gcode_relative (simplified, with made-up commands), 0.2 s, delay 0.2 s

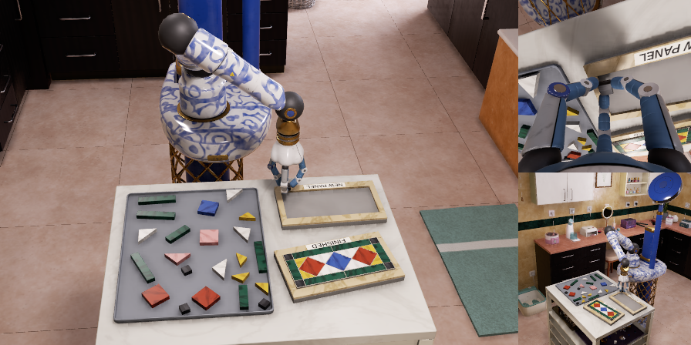R 364 221 875, 0 0 -100, 68 73 1, 22, tips 0 -19 146, 16 9 146, -17 9 146. Base. Camera 1767 33 2001, -79 6 -61, 7 100 1

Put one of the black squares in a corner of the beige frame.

G91 G1 X-0.1 Y-1.0 Z-8.9 A0.0 B0.0 C0.4 S7.1
